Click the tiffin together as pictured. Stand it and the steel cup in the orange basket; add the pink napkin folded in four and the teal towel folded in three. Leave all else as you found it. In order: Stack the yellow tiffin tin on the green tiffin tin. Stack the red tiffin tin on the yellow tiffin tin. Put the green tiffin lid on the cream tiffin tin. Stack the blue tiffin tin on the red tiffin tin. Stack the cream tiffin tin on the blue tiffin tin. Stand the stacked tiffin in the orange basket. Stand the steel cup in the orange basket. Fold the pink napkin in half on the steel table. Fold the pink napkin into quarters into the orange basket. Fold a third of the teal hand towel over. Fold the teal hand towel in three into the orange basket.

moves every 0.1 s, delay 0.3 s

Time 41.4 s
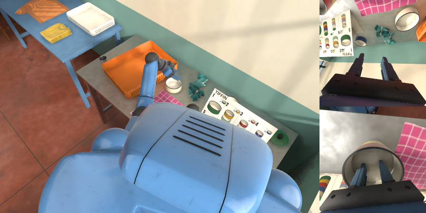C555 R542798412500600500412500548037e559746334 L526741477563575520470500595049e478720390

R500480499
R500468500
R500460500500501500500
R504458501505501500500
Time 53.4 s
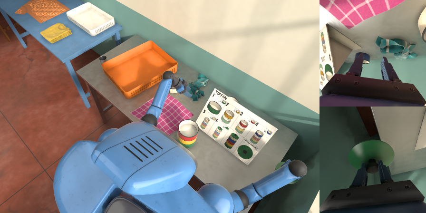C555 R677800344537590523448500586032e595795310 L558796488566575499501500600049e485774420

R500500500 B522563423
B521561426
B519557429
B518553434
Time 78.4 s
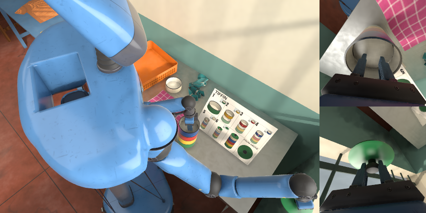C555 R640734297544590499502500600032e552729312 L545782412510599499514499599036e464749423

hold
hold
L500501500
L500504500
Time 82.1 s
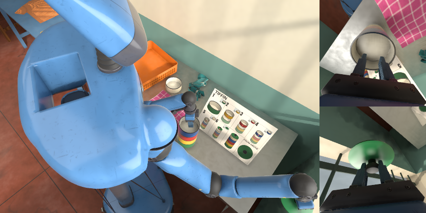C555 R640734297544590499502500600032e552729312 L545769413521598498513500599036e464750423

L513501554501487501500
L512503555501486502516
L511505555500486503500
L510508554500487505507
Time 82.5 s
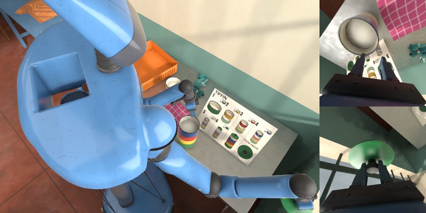C555 R640734297544590499502500600032e552729312 L549763427528596500501500600050e465749424

L509515551499488508500
L508523548498488510500
L507530545497488512500
L506534542496489513500
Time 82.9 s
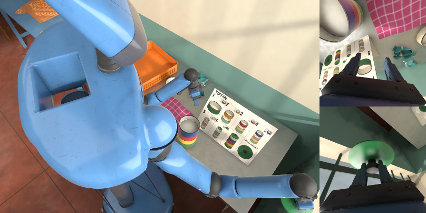C555 R640734297544590499502500600032e552729312 L555767454519598504479500598066e476747431

L506536539497490509500
L507538538499491503503
L507539537500491501500
L507538537500491501500
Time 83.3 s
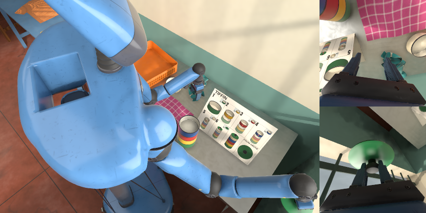C555 R640734297544590499502500600032e552729312 L558782472502600500462500593066e486742440

L506533532500492500500
L505526525501493500500
L503515514
L501505505
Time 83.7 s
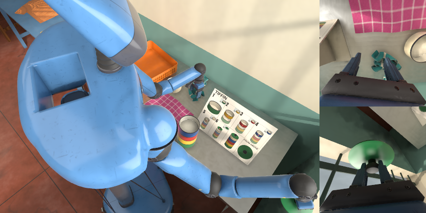C555 R640734297544590499502500600032e552729312 L561798488500600499451500587069e492738448

hold
hold
hold
hold
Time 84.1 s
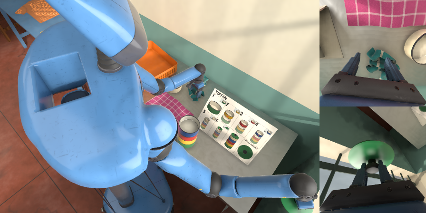C555 R640734297544590499502500600032e552729312 L562802492500600500448500585069e494736450

hold
hold
hold
B498505500
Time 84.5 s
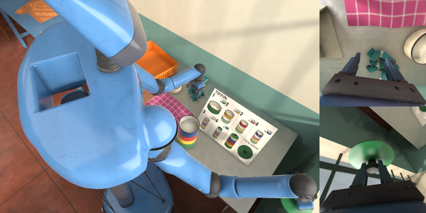C555 R640734297544590499502500600032e552729312 L562802492500600500448499585069e494736450

B494514500
B490523500
B486531500
B483538500
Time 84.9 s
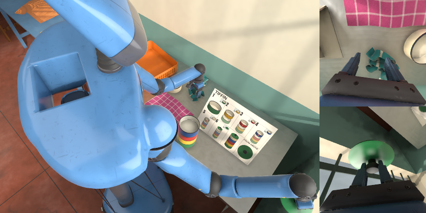C555 R639735298543590500502499600032e550729314 L560802493499600501448499585069e492736452

B481543500
B480544500
B480544500
B482542500
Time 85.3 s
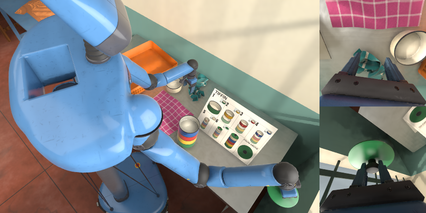C555 R625734311544590499502500600032e537729326 L546802506500600501448499585069e479736464

B483539500
L501500499 B486532500
B489525500
B493517500
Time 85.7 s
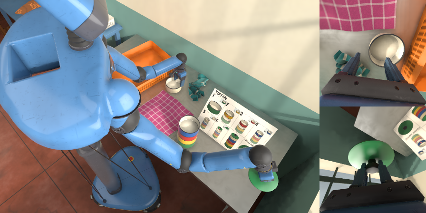C555 R610734325544590499502500600032e522729340 L531802520500600500448500585069e464736478

hold
hold
hold
hold
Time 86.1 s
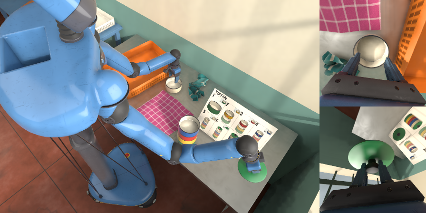C555 R603733332544590499502500600032e516729346 L525802527500600500448500585069e457736484

hold
hold
hold
hold
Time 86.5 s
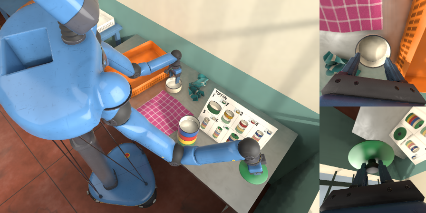C555 R605735330543590499502500600032e516729346 L526802525500600501448499585069e458736484

hold
hold
L501512499
L500525500
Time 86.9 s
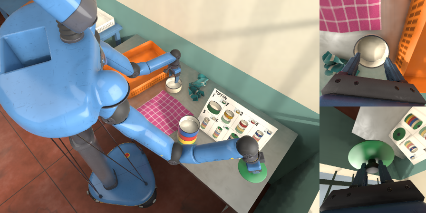C555 R604734331544590499502500600032e516729346 L525802526500600500448500585069e458736484

L500532501
L501533501500500500507
L501528500
L500521499500500499525
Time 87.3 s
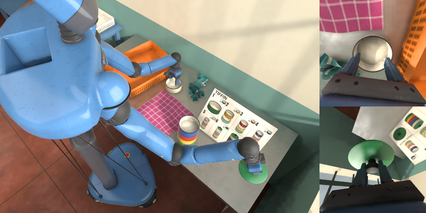C555 R604734330544590499502500600032e516729346 L526811526499600500448499585069e460735485

L500511500
L500505500
L500501500500500500500
hold
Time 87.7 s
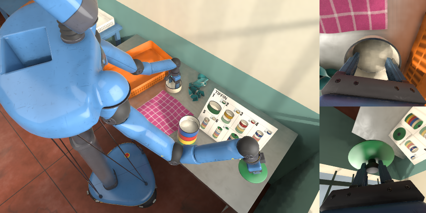C555 R604734331544590499502500600032e516729346 L526821526500600500448500585086e463732487

hold
hold
hold
hold
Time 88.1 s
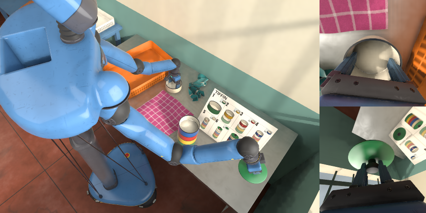C555 R604734331544590499502500600032e516729346 L526821526500600500448500585087e463731487

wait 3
L499489500
L499476498499501500500
L503470488500505499500
L508470477501508499500
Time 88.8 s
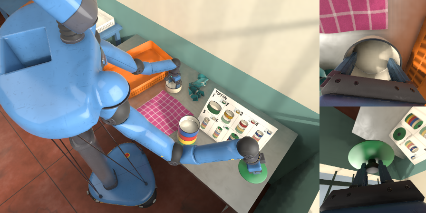C555 R604734331544590499502500600032e516729346 L526820526500600500448500585087e462733486

L511471467501511499500
L513471462501514499500
L514471460501514499500
L515471460500514499500
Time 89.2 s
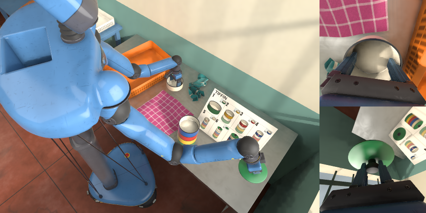C555 R604734331544590499502500600032e516729346 L528808519501600501455500590087e459736482

L514472460500514499500
L514471460500514499500
L514471460500513499500
L514471460501513498500
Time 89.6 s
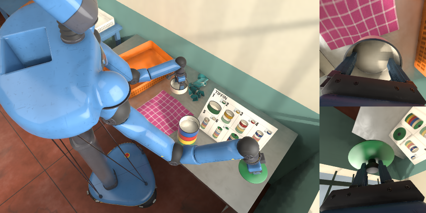C555 R604734331544590499502500600032e516729346 L536794499504600502479499598087e458739472

L514471460501514498500
L514471461500514499500
L514471461500514499500
L514471460500514498500
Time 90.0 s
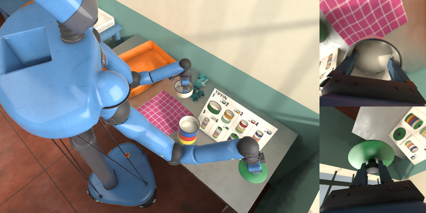C555 R604734331544590499502500600032e516729346 L542781481506600502500498600087e461738466

L514471460499513498500
L514471461499513498500
L512475466500512499500
L509481473500509499500
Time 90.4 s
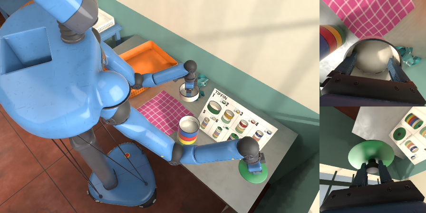C555 R604734331544590499502500600032e516729346 L547770465509600501518497598087e465736461

L505489485500505499500
hold
hold
hold
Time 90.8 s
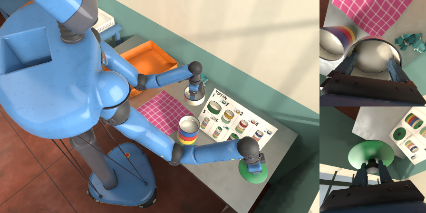C555 R604734330544590499502500600032e516729346 L552760451511599500534497594087e472731455

hold
hold
L499499500
hold
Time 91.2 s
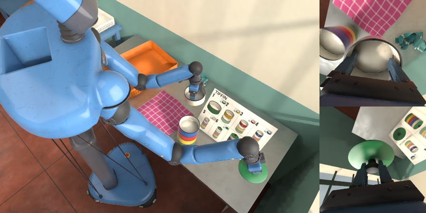C555 R604734331544590499502500600032e516729346 L552760451511599499534497594087e472731455

L499499501
hold
hold
hold
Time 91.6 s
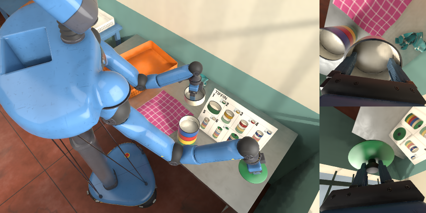C555 R604734330544590499502500600032e516729346 L552760451511599499534497594087e472731455

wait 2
L496500485
L493501469
L491502459
L489503454499500500500
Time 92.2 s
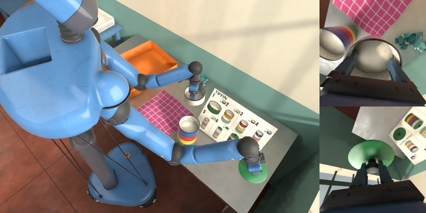C555 R604734331544590499502500600032e516729346 L552760451511599499534497594087e472731456

L488503452499500501500
L488503453499500502500
L489503456499500503500
L490503461499500503500
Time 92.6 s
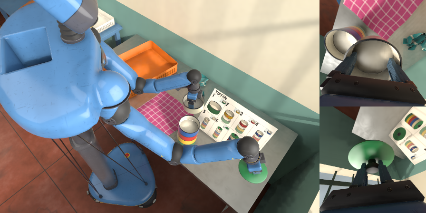C555 R604734330544590499502500600032e516729346 L548761432511599499534498594087e469733446

L493506474500501504500
L495510487501501506500
L497511495501500505500
L499511499
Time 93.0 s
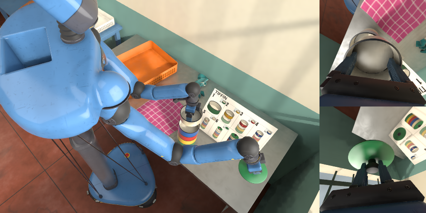C555 R604734330544590499502500600032e516729346 L544763415507600498534499594087e468732440

L500509501500500501500
L499506501
L499505500
L499505500
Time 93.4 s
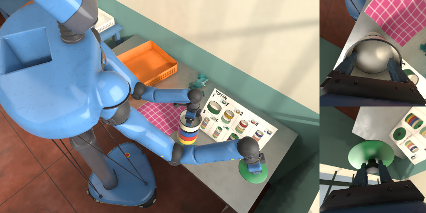C555 R604734331544590499502500600032e516729346 L542768411500600500535500594087e470730439

L500503500
hold
hold
hold
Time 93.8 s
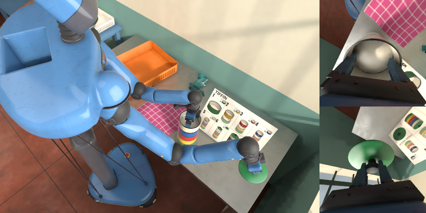C555 R604734331544590499502500600032e516729346 L542771412500600500535500594087e469730439

hold
L499500500500500500490
L499503500500500500490
L499505500500500500490
L499506500
L499507500500500500460
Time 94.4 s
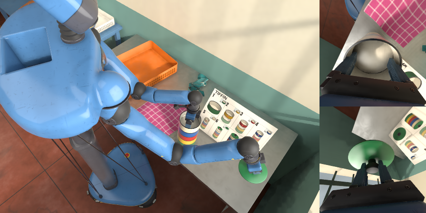C555 R604734331544590499502500600032e516729346 L542771412500600500535500594087e469730439

L500504500500500500460
L499503499500500500472
L499503501
L499504501499500500500
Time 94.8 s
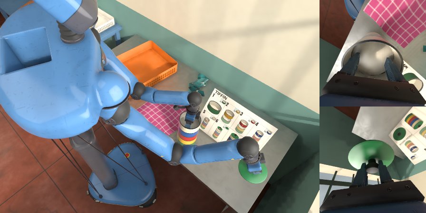C555 R604734331544590499502500600032e516729346 L542773412500600500535500594057e469731439

L500506501
L500509500
L499510500
L499511501
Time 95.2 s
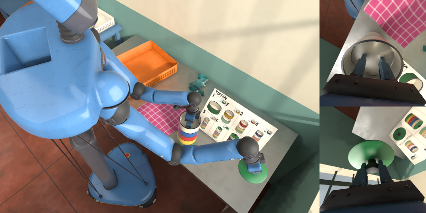C555 R604734330544590499502500600032e516729346 L542773412500600499534500594037e469731439

hold
L499512500
hold
L499512501499500501500
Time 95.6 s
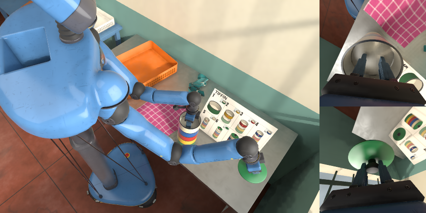C555 R603734331544590499502500600032e516729346 L542774412501600499534500594037e469731439

L499512501499500502500
hold
hold
hold
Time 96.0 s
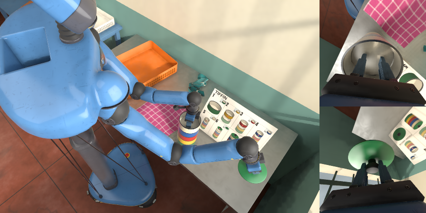C555 R603734331544590499502500600032e516729346 L542774412500600499534500594037e469731439

R497505509500503500500 L499509500
R493510518500507500500 L499506500
R489514526500510500500 L499503501
R485515531500512500500 L499498501
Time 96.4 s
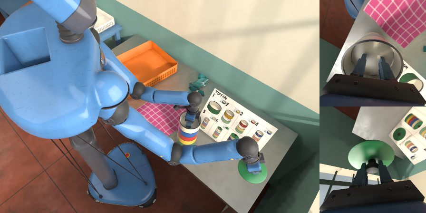C555 R603734332544590499504500600032e515730347 L542774412500600500534500594037e469731439

R483516532500513501500 L499487500
R483515531500513501500 L500475500
R485513527500511500500 L501473500499500496500
R488510520500508500500 L501476499497500492500
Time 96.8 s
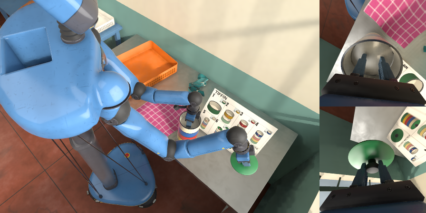C555 R597741345543590491521500598032e507736355 L542771412499600499534501594037e470731439

R493505511500504500500 L501477499497500491500
L502477501497500491503
L500477511496497489500
L495478524496493488510
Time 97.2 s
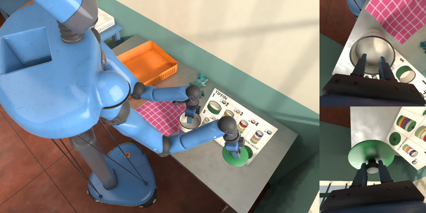C555 R592746354541590485534500594032e502739360 L543760412509600496534501594037e468732439

L489487538497490490500
R499499501 L485497549497487493507
L483501553498486495500
L482502552499486496507
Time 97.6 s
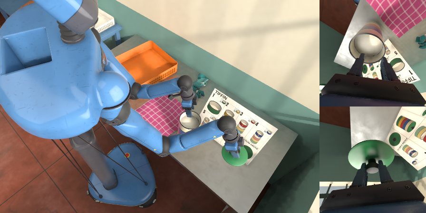C555 R592746353541590485534500594032e502739360 L542752419524597492528501596047e464735443

L482506551500486498500
L481510551500486500506
L479516549500486503500
L476520547501486505506
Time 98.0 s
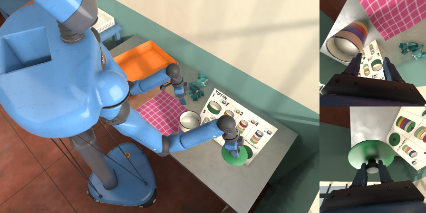C555 R592746354541590485534500594032e502739360 L533753445533594496505503600060e449744454

L474522546501487506500
L473523545500487506507
L473523544500486506500
L472522543500486506504
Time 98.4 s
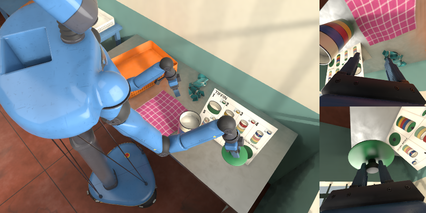C555 R592746354541590485534500594032e502739360 L523761466528596502484502599072e439747460

L471522542501487504500
L471522541501487501500
L471521541502487499500
L470521541503487498504
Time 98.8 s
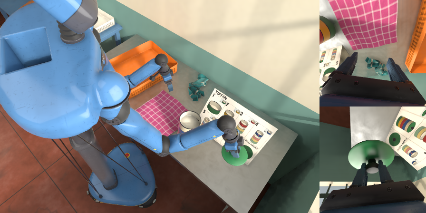C555 R592746354541590485534500594032e502739360 L512769483520598506466501594083e433749462

L469521541503487497500
L469521540503487497500
L468522539503487497500
L467522538503487497500
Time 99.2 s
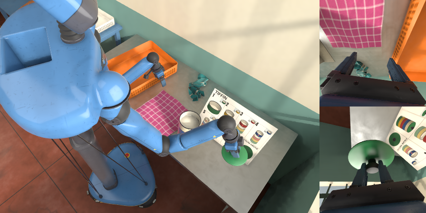C555 R592746354541590485534500594032e502739360 L497780504520597513446500584087e420750460

L466522538503487498500
L466521537504487498500
L470518532504489498500
L476515525503491499500
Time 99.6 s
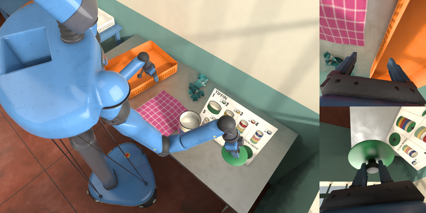C555 R592746354541590485534500594032e502739360 L483790521521596520430500571087e413750456

L486509515
hold
R500500500 L500500500500500500500
hold
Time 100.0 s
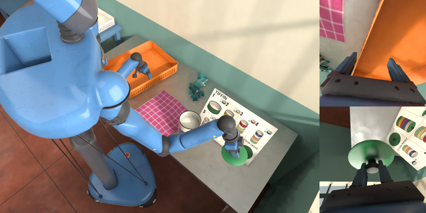C555 R592746354541590485534500594032e502739360 L472797532520594526421500562087e412750453

B500501500
B499504502
B497510506
B494517510
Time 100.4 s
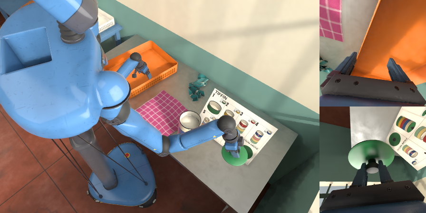C555 R592746354541590485534500594032e502739360 L472797532520594526421500561087e412750453

B492525513
B490531516
B488536519
B487540522
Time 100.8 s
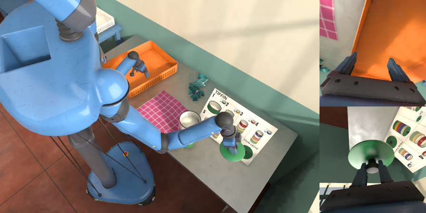C555 R590747361541590487531500595032e500739365 L466797537519594527420499560087e409750456

B486544524
B484546525
B483548526
B484548526
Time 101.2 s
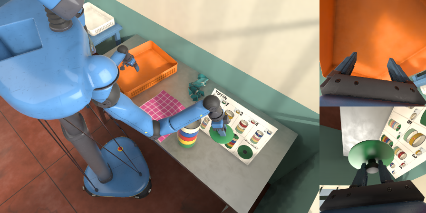C555 R578746389542590489525500597032e488739388 L442797556517594528416499554087e390750472

B485547526
B485546525
B486543523
B487539521
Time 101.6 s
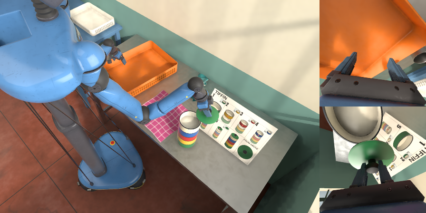C555 R563746419543590493517500599032e474739410 L414797574515594529412500547087e369750486

B489534519
B491528515
B493521512
B495515508
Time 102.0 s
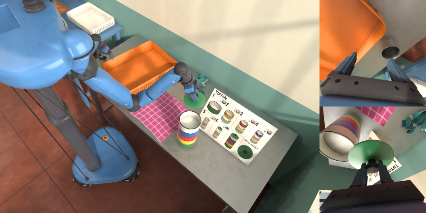C555 R548746443544590495510500599032e460739427 L390797587513594530409500541087e351750496

B497508504
hold
hold
hold
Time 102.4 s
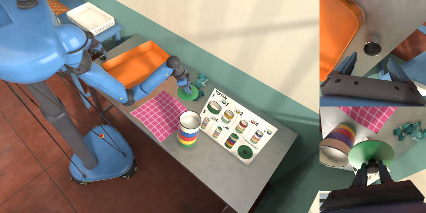C555 R542745451544590496507500600032e455739434 L380797592513594530408500539087e343750500

hold
L499500501
hold
hold
